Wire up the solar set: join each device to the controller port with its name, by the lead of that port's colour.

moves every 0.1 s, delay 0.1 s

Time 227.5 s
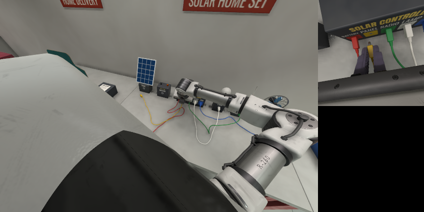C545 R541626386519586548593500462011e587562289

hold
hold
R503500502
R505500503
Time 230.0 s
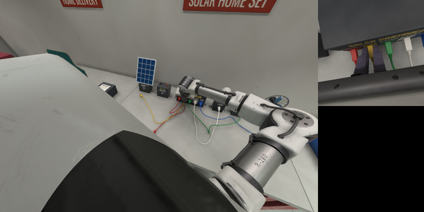C545 R545626391520585548593500462011e587562291

hold
hold
hold
hold
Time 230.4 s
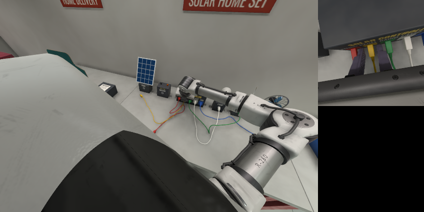C545 R545626391519585548593501462026e587562291

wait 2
R499494497
R495487493500499500500
R483477491500497500500
R470472493500495499500e493484505
R454475501500488499500e487486514
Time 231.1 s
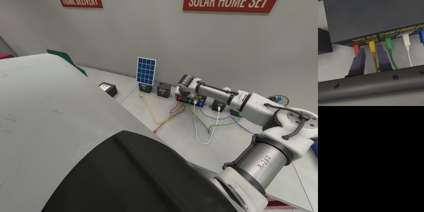C545 R542621389518585549593501464026e587560290

R444483510500481500500e484494521
R439492516500475500500e482502525
R438496518500472500500e480505527
R438500520500472500500e478510529
